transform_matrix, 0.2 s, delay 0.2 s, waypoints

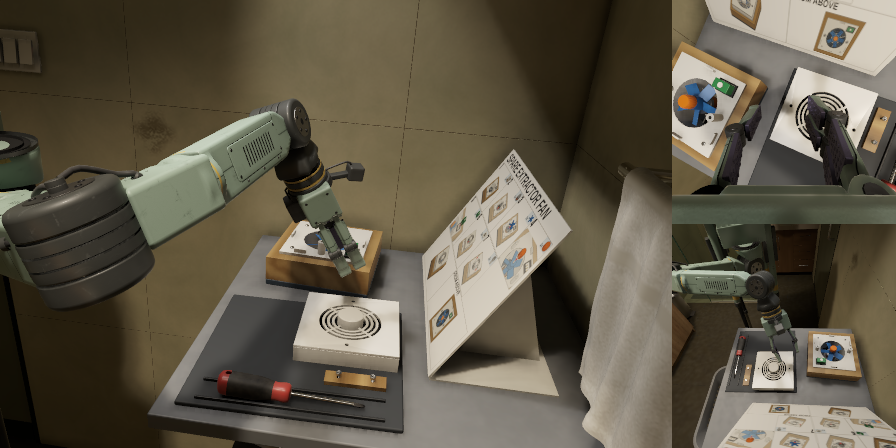R 723 25 135, 47 13 -87, 4 -99 -13, 58. Base. Camera 496 -749 522, 24 89 -39, 97 -23 7
matrix: 0.880 0.036 0.474 0.723 -0.028 -0.991 0.129 0.025 0.475 -0.127 -0.871 0.135; gripper: 0.058
base: 0.000 0.000 0.000

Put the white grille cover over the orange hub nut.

matrix: 0.669 0.266 0.694 0.690 0.184 -0.964 0.191 -0.045 0.720 0.000 -0.694 0.132
